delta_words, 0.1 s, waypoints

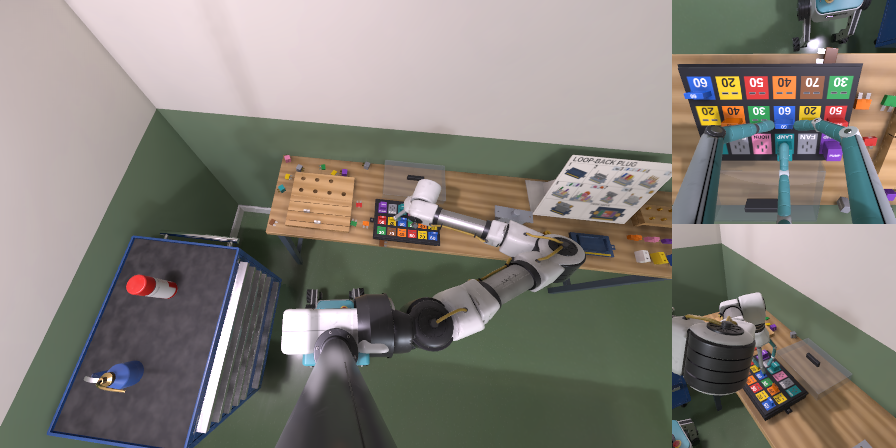R 300 1022 430, 2 99 13, -80 -7 60, 34, tips 0 -24 200, 20 12 199, -20 12 199. Base. Camera 1099, 0 93 36, 100 1 0

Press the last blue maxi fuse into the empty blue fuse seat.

R down 1 tipaway 1 close 11t500506500i493495500m506497501 B500500500
